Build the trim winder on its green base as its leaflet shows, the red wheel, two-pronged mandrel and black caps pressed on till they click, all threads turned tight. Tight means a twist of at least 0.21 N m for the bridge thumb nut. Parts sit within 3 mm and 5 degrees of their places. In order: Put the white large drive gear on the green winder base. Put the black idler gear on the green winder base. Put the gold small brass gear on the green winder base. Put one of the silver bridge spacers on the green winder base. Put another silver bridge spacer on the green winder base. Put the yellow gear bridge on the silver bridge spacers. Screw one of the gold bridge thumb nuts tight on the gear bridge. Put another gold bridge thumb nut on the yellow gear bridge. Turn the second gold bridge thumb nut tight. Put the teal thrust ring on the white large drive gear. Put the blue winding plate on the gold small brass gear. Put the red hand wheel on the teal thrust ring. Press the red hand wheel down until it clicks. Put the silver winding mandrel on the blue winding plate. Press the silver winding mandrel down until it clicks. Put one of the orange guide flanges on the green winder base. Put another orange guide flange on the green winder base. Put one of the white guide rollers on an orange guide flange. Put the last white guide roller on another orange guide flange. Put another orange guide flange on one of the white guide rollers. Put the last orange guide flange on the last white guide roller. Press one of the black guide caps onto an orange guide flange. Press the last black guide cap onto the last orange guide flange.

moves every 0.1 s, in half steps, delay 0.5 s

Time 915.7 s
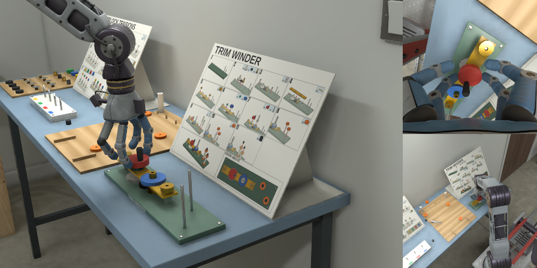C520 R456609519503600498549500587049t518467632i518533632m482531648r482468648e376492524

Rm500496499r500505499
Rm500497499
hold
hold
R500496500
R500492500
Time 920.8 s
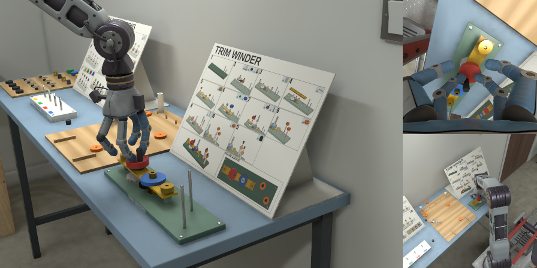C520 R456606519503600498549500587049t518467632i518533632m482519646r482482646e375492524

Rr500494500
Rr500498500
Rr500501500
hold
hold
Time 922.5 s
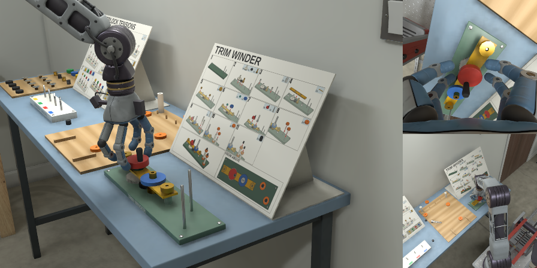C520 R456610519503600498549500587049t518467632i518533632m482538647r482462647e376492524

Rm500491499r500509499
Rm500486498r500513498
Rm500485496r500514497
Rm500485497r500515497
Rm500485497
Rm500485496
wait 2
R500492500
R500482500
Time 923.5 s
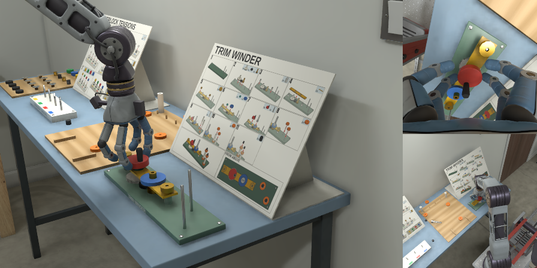C520 R456610519503600498549500587049t518467632i518533632m482531647r482468647e376493524

R500480500
R500484500
R500490500
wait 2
R500504500
R500514500
R500518500
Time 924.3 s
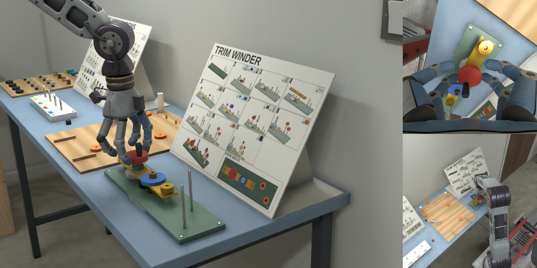C520 R455606519503600498549500587049t518467632i518533632m482531647r482468647e375492524

R500514500
R500508500
hold
hold
hold
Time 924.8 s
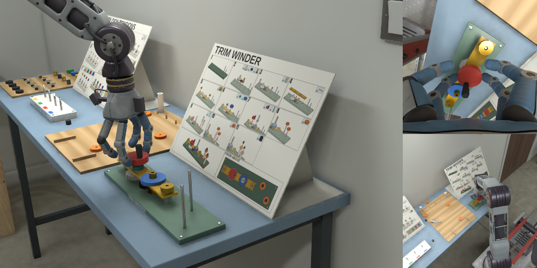C520 R456608519503600498549500587049t518467632i518533632m482531647r482468647e375492524

Rm500513500r500489500
Rr500487500
Rm500514500r500486500
Rr500493499
Rm500500499r500501499
Rm500496499r500504499
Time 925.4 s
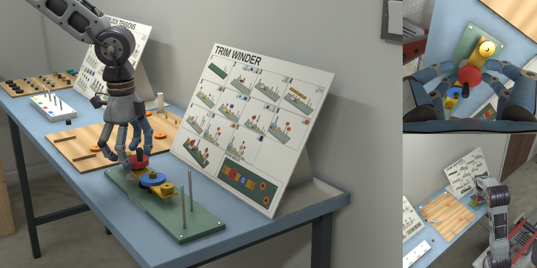C520 R456610519503600498549500587049t518467632i518533632m482531647r482468647e376493524

Rm500495500r500504500
Rm500497500r500503500
hold
hold
R500478500t500495507i500505507m500501495r500499495
R500454500500502502500m500499493r500501493
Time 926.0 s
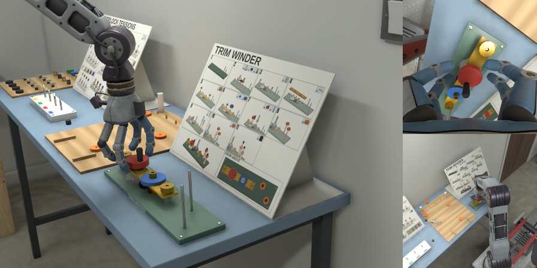C520 R456610519503600498549500587049t518467632i518533632m482542646r482458647e376493524

R498442507504512501500m500499493r500501493
R496444517508524500500
R491462537517544502500r500500498
R488486554524562505500
R486500561525572508500
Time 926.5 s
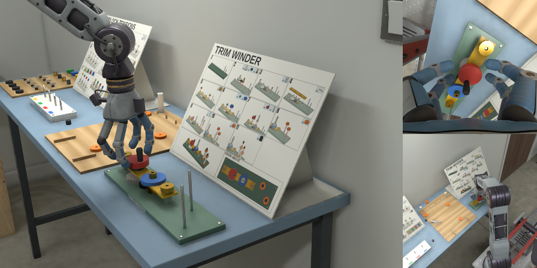C520 R456606519503600498549500587055t518465635i518536635m482539644r482461645e375492524

R486502561526572512500
R486502561526572514500
R486504559525572517500
R486504559525572519500
R486506559524570521500
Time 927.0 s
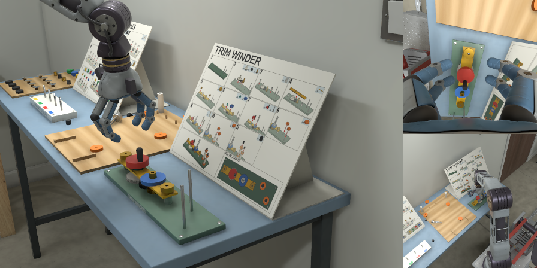C520 R453597528503599510578491562059t518462639i518538639m482538639r482462639e369489525

R486506559523570525500
R486506559523568527500
R486506559523568527500
R486508559522568530500
R486508559520568532500
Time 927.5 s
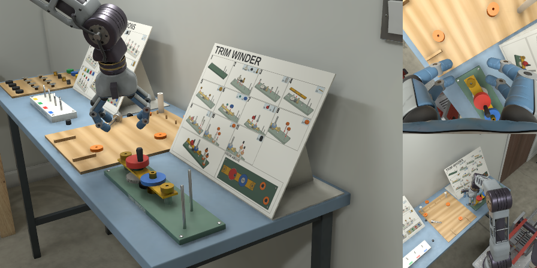C520 R449598545502595531600499497059t518462639i518538639m482538639r482462639e368488526

R485508557521566534500
R485508557521564536500
R486508559522564538500
R485508557520564540500
R485508557520562540500
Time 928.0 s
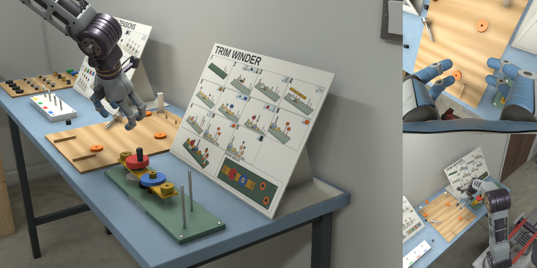C520 R445600562504588547575529441059t518462639i518538639m482538639r482462639e367488528

R485510557521562542500
R485508557521562542500
R487508557519560543500
R485508557519558545500
R485510557520558547500
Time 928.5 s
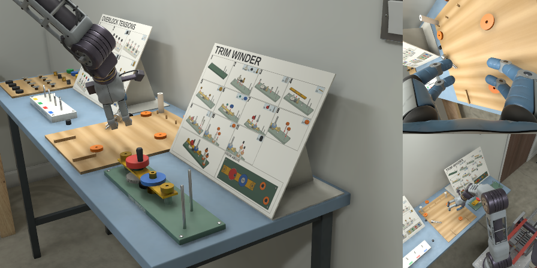C520 R441602578507580559514558420059t518462639i518538639m482538639r482462639e367488532

R485510557520558547500
R487510557520558549500
R485510557520556549500
R485512557520556549500
R485512557520556549500
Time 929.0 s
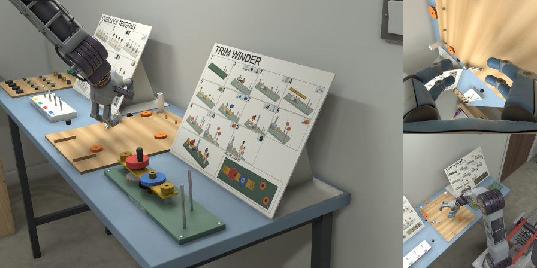C520 R437604594512573568447562442059t518462639i518538639m482538639r482462639e368489536

R487512557520554549500
R488510552520550547500
R493510539515538536500
R496508526510526522500
R497504513505512511500
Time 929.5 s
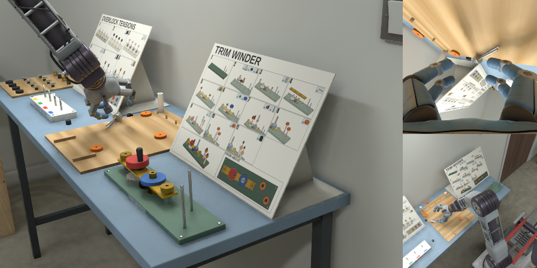C520 R434607609518567572406533493059t518462639i518538639m482538639r482462639e368490543

hold
hold
Rt500501498i500498498m500498498r500502498
Rt500505493i500495493m500495493r500505493
Rt500508492i500492492m500492492r500508492
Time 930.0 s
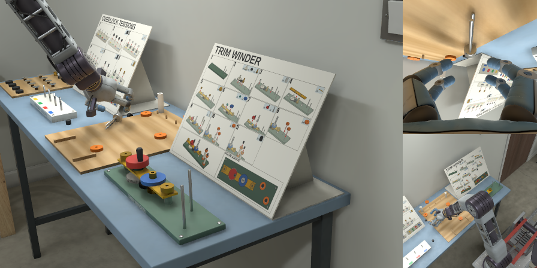C520 R431609620523564573405500530059t518462639i518538639m482538639r482462639e368491550

Rt501510494i500490494m500490494r500510494
Rt501503503i500495500m500495500r500505500
Rt500494505i500501499m500501499r500499499
Rt500496500i500500499m500500499r500500499
Rt500500496i500498499m500498499r500502499
Rt500504496
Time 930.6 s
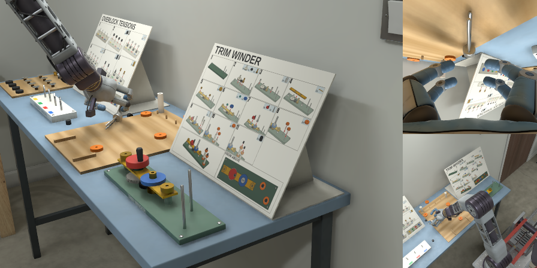C520 R431609620523564573405500530046t518469632i518531632m482532632r482468632e369491550

Rt500504498m500497500
hold
Ri500499499r500501499
Rt500507498i500490496m500490496r500510496
Rt500501500i500499500m500500499r500501500
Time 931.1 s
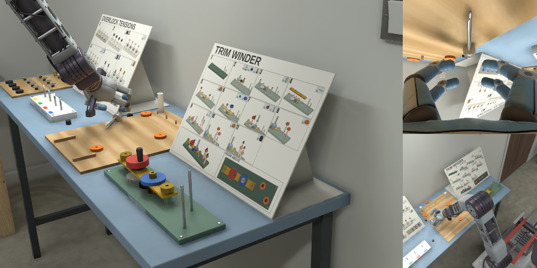C520 R431609620523564573405500530043t519468632i518528631m482528631r482472631e369491550

Rt500501500i500501501m500501500r500499501
Ri500505502m500505502
hold
R500502502
R505514511500504500500r500499500
R509526518500506500500
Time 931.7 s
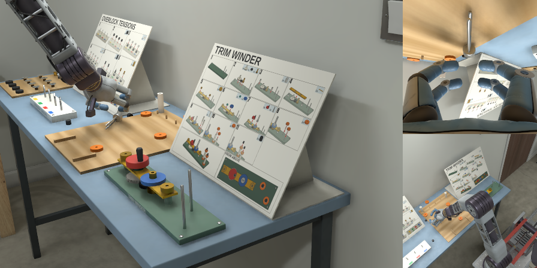C520 R431609620523564573405500530029t519475630i518521629m482521629r482479629e369491550

R507532521
R506530515500502500500
R504528509500502500500
R501520506
R500512502
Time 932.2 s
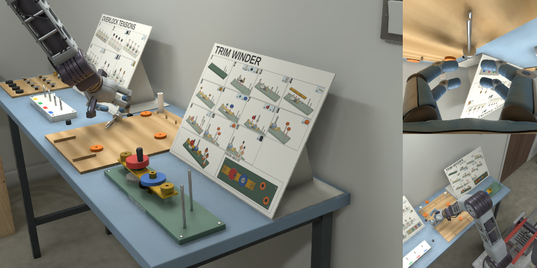C520 R432611622524564573405500532036t519474630i518526631m482526631r482474631e369492551

R500504500
hold
hold
Rt500504500i500497500m500496500r500504500
Rt500507500i500493500m500493500r500507500
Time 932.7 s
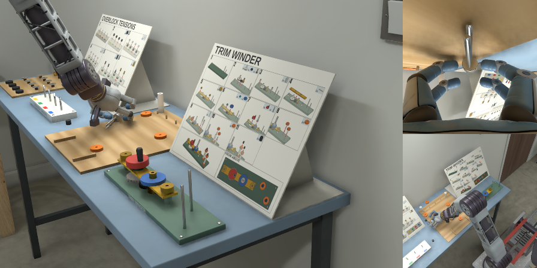C520 R433618625525564572406500533036t519474630i518526631m482526631r482474631e375496556

Rt500510500i500490500m500490500r500510500
Rt500501500i500497499m500497499r500503499
Rt500505497i500490495m500490495r500510495
Rt500510493i500482488m500484489r500517489
Rt500515491i500478486m500479486r500521486
Ri500480488m500486491r500514491
Rt500517492i500477489m500489497r500510497
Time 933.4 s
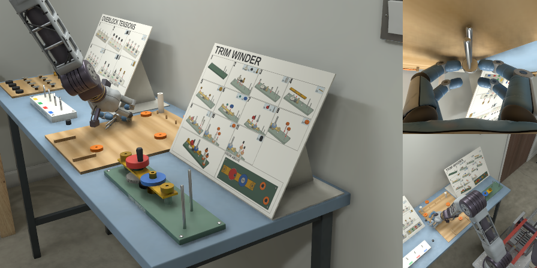C520 R433618625525564572406500533024t519480630i518521631m482520631r482480631e375497556

Rt500516492m500490497
Rt499514493i500479490m500492498r500509497
Rt499512494i500482491m500495498r500506497
Rt499509496i500486494m500499500r500501499
Rt500505497i500491497m500504502r500496501
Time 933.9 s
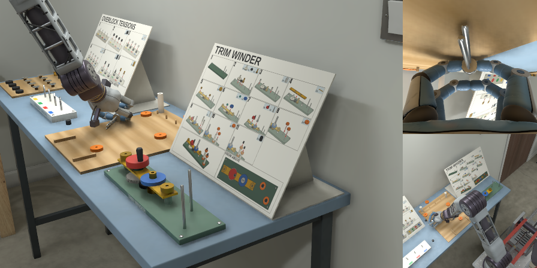C520 R433618625525564572406500533019t519482629i518518628m482506622r482494623e375497556

Rt501504498i500493498m500506503r500495503
Rt501503498i500495498m500507503r500494503
Ri500496499r500495503
Rt500503499m500504502
Rt500504498i500494498m500501500r500499500
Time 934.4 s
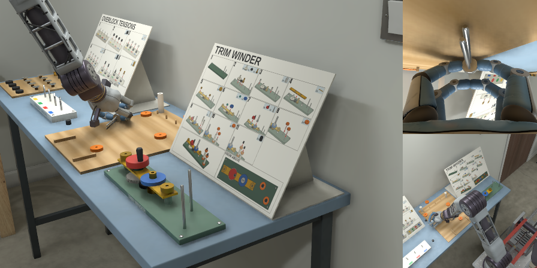C520 R433618625525564572406500533019t518483630i518518630m482506625r482494626e375497556

Rt500505498i500492496m500498499r500502498
Rt500506497i500490495m500495498r500504498
Rt500507496i500488494m500494497r500506497
Rt500508496i500487494m500494497
Ri500488494m500497498
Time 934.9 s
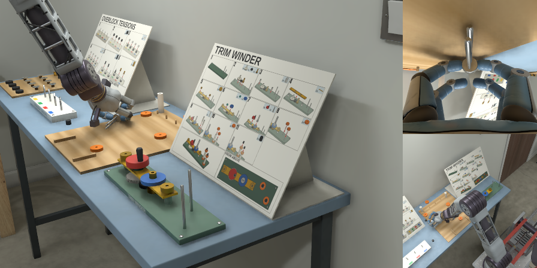C520 R433618625525564572406500533021t519482630i518519631m482513629r482487629e375497556

Rt500507497i500489495m500499500r500501500
Ri500490495m500501501r500499500
Rt499506497i500491496m500503501r500498501
Rt499505498i500493497m500504502r500497502
R500492498500496500500t500503498i500494498m500505502r500495502
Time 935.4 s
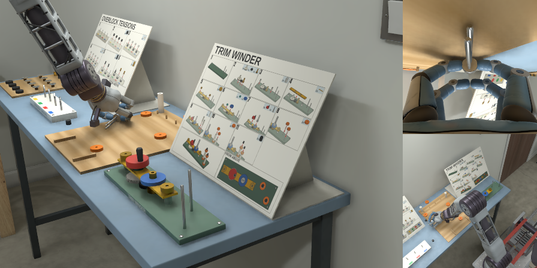C520 R433618625525564572406500533020t519482630i518518631m482507626r482492626e375497556

R499478496498492499500
R503474487495478497500i500494498
R506484474490460494500t500505498i500493497m500499500r500501500
R511494460486446493500t500506497i500490495m500496498r500504498
R512500456477440491500t500508496i500488494m500495497r500506497
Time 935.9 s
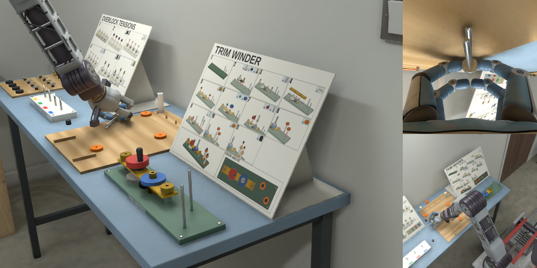C520 R433618625525564572406500533020t518482630i518519631m482510627r482490627e375497556

R515506453471438491500
R515506453466440488500t500509497i500487494m500496499r500504499
R515506453460442487500m500498500r500502500
R514504457455446482500t499508497i500488495m500499501r500500501
R513506460454448478500t499506497i500489496m500501501r500498501
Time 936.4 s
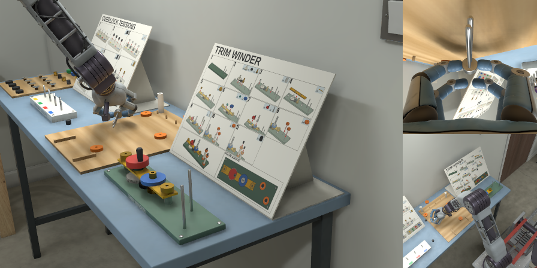C520 R434614618505570572400506501020t519482630i518519631m482511627r482489627e376496551

R511508460451454475500t500505498i500491497m500503502r500497502
R509512463450460473500t500504498i500493497m500504502r500496502
R508514473457468473500i500494497m500505502r500496502
R506518482468476479500t500503499i500494498m500504502r500496502
R502522491483486488500i500495498
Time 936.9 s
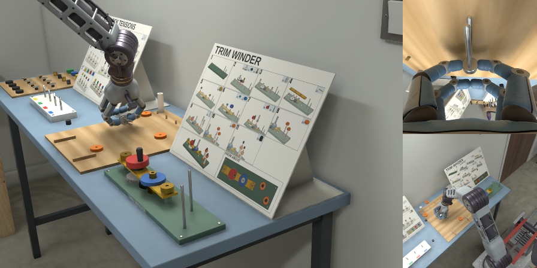C520 R438616603485593535418508443020t518483631i518519631m482507627r482493627e380499552

R498520499m500502501r500498501
R495514503500500502500t500504498i500494498m500501500
R491510506504500507500i500493498m500499500r500501500
R489508507507500511500t500506497i500491497m500496498r500504498
R489508507509500512500t500508496i500489495m500493496r500506496
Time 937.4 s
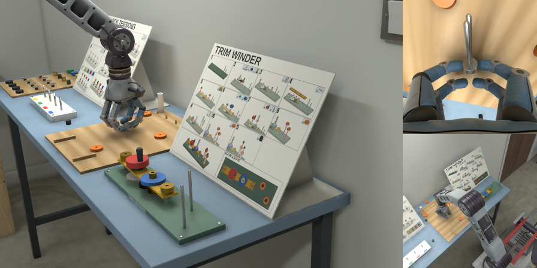C520 R441620596499600502437501423021t518482631i518519632m482512629r482488629e377499558

R489506507509500512500i500488495m500494497r500506497
R491506506509500510500t500507497i500489495r500503498
R493504506506500507500i500489496m500499500r500501500
Rt500506498i500490496m500501501r500499501
Rt500505498i500492497m500503501r500498501
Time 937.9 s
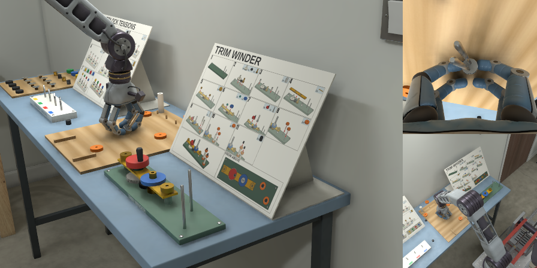C520 R439622597495600504437500422020t518482631i518518631m482512629r482489629e378500559

R497502503t500504499i500493498m500504502r500496502
R497494503t500503499i500494499m500504502r500496502
R497488503i500495499m500504502r500496502
R498482500t500502499
R500482500i500495498r500498501
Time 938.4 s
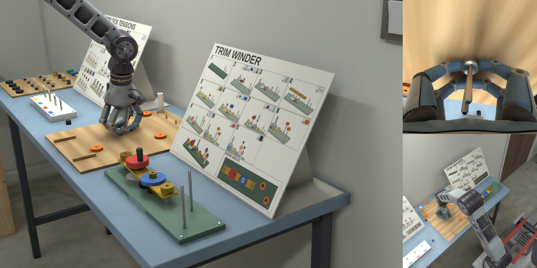C520 R438623598489599508437499422019t518483630i518518630m482508627r482492627e380501558

hold
Rt500504499i500494497r500500499
Rt500505498i500492496m500498499r500502499
Ri500491496m500497499r500503499
Rt500506497r500503499
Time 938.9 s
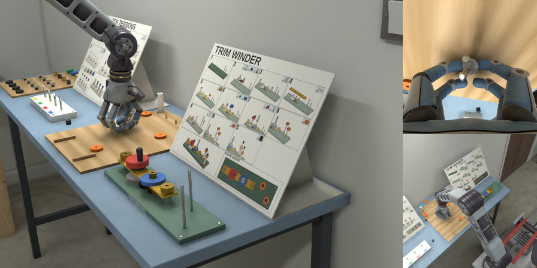C520 R437620598489599508437499422020t518482631i518519632m482513629r482487629e379500558

Ri500491496
R500496500t500505498
R503482495502496500500i500492497r500499500
R508468482502486501500t500504498i500493497m500501500
R519466450506466501500i500494498m500502501r500498501
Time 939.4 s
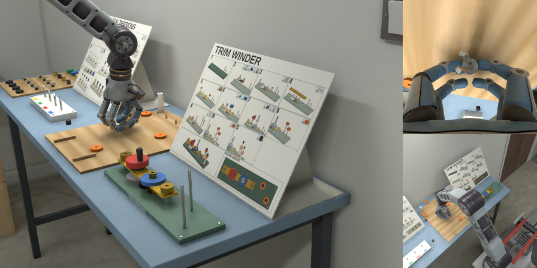C520 R437620598489599508437499422020t518483631i518518631m482511629r482489629e379499557

R528472419511446502500t500503498i500495498m500503501r500498501
R532474402515436501500r500498501
R533474399516434500500
R533470397518432498500
R533470397520432497500t500505498i500493497m500498500r500501500
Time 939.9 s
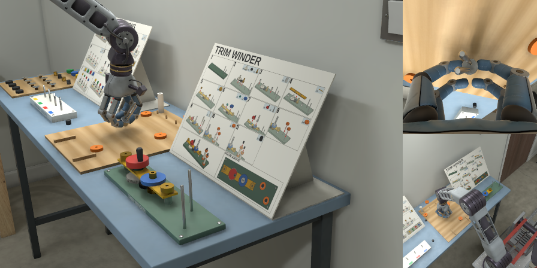C520 R439615595488599509444500417020t518483631i518518631m482511628r482489628e378498556

R531470398521432495500i500492496m500498499r500502499
R531472398523432492500m500497499
R530472396523432492500
R532474395524432490500m500499500
R532478395528432487500i500493497m500501500
